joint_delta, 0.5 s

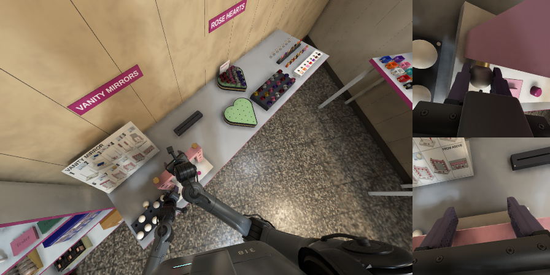R joints -3 -9 -50 100 36 -62 155, 410 131 279, 51 35 -78, 57 -82 0, 80. L joints -37 7 -16 100 13 -30 47, 267 186 67, 54 -3 -84, 55 -75 38, 35. Torso joints 740. Base. Head -10 68. Camera 216 -10 988, 37 -6 -93, -17 -98 0

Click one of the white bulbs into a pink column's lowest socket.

R496502502500498499500500 L496498497501505503497516 E501500
